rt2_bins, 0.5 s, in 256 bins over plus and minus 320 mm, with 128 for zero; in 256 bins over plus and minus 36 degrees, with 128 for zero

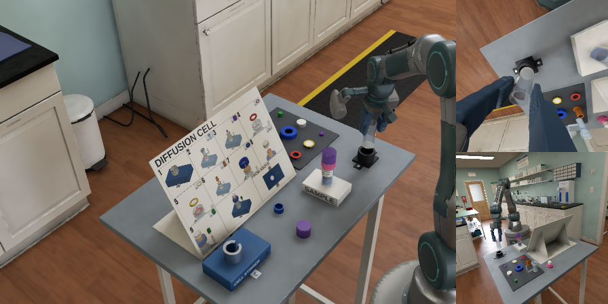R 566 32 140, 27 3 -96, -7 100 1, 33. Base. Camera -677 509 1146, 77 -4 -64, -10 -99 -5

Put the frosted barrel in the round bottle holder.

0 130 125 123 127 128 126 255 128 128 128
